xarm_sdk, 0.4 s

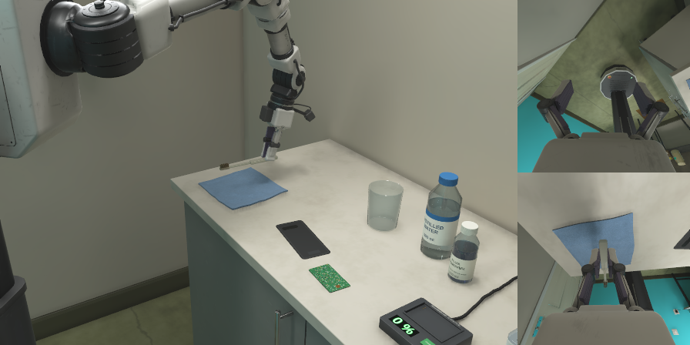R 560 -417 94, -16 20 -97, -78 -62 0, 12. L 680 247 312, 0 0 -100, 0 -100 0, 96. Camera -740 -697 679, 88 21 -43, 23 -97 0
right.set_servo_cartesian([559.8, -416.9, 93.8, 179.7, 14.9, -51.5])
right.set_gripper_position(105)
left.set_servo_cartesian([680.3, 247.1, 311.6, -179.8, 0.0, 0.1])
left.set_gripper_position(850)

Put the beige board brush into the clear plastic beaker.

right.set_servo_cartesian([557.9, -420.5, 99.1, 180.2, 13.6, -51.9])
right.set_gripper_position(4)
left.set_servo_cartesian([680.3, 247.2, 311.6, -179.9, -0.1, 0.1])
